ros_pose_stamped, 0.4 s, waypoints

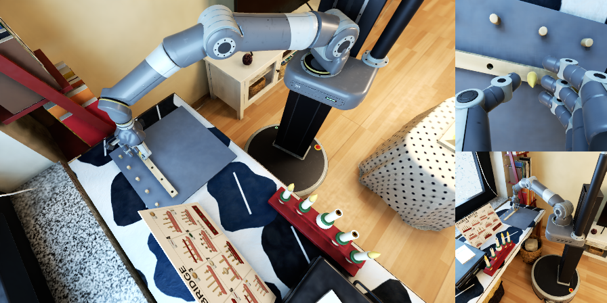R 649 -486 61, 14 -1 -99, -6 -100 0, 29, tips 0 -27 176, 30 25 178, 0 25 178, -30 24 178. Base. Camera 792 99 831, -39 -30 -87, -55 83 -4
pose: {position: {x: 0.6487, y: -0.4865, z: 0.0612}, orientation: {x: 0.997, y: -0.031, z: 0.070, w: 0.002}}
gripper: {position: 0.0291}
thumb: {thumb_x: 0.0000, thumb_y: -0.0273, thumb_z: 0.1755}
index: {index_x: 0.0303, index_y: 0.0246, index_z: 0.1782}
middle: {middle_x: 0.0000, middle_y: 0.0251, middle_z: 0.1779}
ring: {ring_x: -0.0303, ring_y: 0.0242, ring_z: 0.1777}
base: {forward: 0.0000, left: 0.0000, turn_left: 0.000}

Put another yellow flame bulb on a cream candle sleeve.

pose: {position: {x: 0.6488, y: -0.4865, z: 0.0483}, orientation: {x: 0.997, y: -0.031, z: 0.072, w: 0.003}}
gripper: {position: 0.0183}
thumb: {thumb_x: 0.0000, thumb_y: -0.0221, thumb_z: 0.1755}
index: {index_x: 0.0303, index_y: 0.0180, index_z: 0.1782}
middle: {middle_x: 0.0000, middle_y: 0.0185, middle_z: 0.1779}
ring: {ring_x: -0.0303, ring_y: 0.0190, ring_z: 0.1777}
base: {forward: 0.0001, left: 0.0001, turn_left: 0.000}
